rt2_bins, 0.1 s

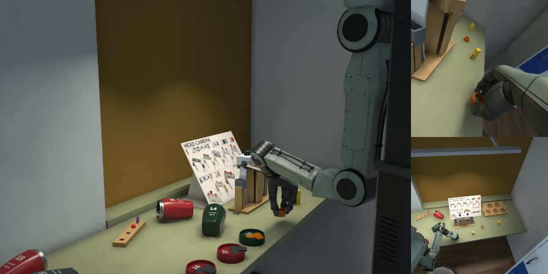R 471 -38 834, 0 0 -100, 26 -97 0, 27, tips 20 35 149, 31 82 150, 8 80 150, -13 49 70. Base. Camera -663 826 1327, 89 -44 -16, -44 -90 -1

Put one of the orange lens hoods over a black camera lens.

0 128 128 134 128 128 130 227 128 128 128 128 128 128 128 128 128 128 128 128 128 128 128
